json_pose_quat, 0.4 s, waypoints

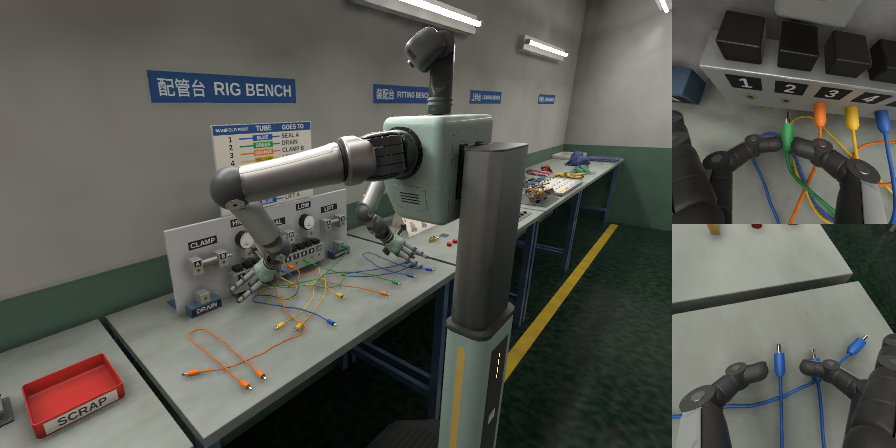R 344 -321 28, -24 -63 -73, -97 22 13, 31, tips 0 -25 129, 23 103 129, 0 24 130, -23 100 131. L 567 283 53, 64 -5 -77, 1 -100 8, 7, tips 0 16 129, 23 -104 128, 0 -9 131, -23 -103 128. Base. Camera -459 931 637, 67 -68 -29, -72 -70 -2
{"right": {"position": [0.344, -0.321, 0.028], "rotation": [0.319, 0.597, -0.714, 0.177], "gripper": 0.031, "thumb": [0.000, -0.025, 0.129], "index": [0.023, 0.103, 0.129], "middle": [0.000, 0.024, 0.130], "ring": [-0.023, 0.100, 0.131]}, "left": {"position": [0.567, 0.283, 0.053], "rotation": [0.035, 0.941, 0.017, 0.337], "gripper": 0.007, "thumb": [0.000, 0.016, 0.129], "index": [0.023, -0.104, 0.128], "middle": [0.000, -0.009, 0.131], "ring": [-0.023, -0.103, 0.128]}, "base": [0.000, 0.000, 0.000]}

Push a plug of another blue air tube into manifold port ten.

{"right": {"position": [0.344, -0.322, 0.012], "rotation": [0.320, 0.595, -0.716, 0.176], "gripper": 0.020, "thumb": [0.000, -0.022, 0.129], "middle": [0.000, 0.016, 0.130], "ring": [-0.023, 0.103, 0.128]}, "left": {"position": [0.578, 0.287, 0.053], "rotation": [0.038, 0.939, 0.011, 0.342], "gripper": 0.000, "thumb": [0.000, 0.000, 0.118], "middle": [0.000, 0.018, 0.110], "ring": [-0.023, -0.105, 0.126]}}
